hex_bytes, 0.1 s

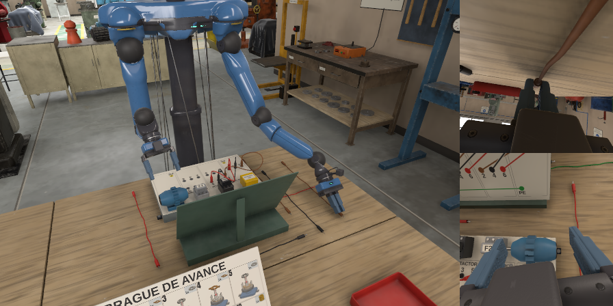R -257 624 910, 34 79 -51, -83 0 -56, 94. L 427 819 904, 31 62 -72, 92 0 39, 10. Base. Camera 846, -1 51 86, 100 2 0

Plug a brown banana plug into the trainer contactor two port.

8008008008008008000077D27C37768317F881DFFF800800800
